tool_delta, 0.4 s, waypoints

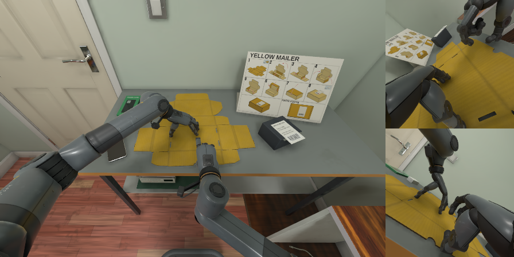R 33 514 347, -1 79 61, -1 -61 79, 24, tips 17 19 108, 26 74 109, 6 44 75, -13 40 67. L -41 540 477, 3 100 5, -99 4 -16, 96, tips 17 13 121, 29 -106 123, 6 -109 124, -18 -107 121. Base. Head 0 47. Camera 555, 0 73 68, 100 0 0

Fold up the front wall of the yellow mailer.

R497485487508500500501t500500500i500500500m500500500r500500500 L506503524495504500493t506496501i500500500m500516504 B500500500
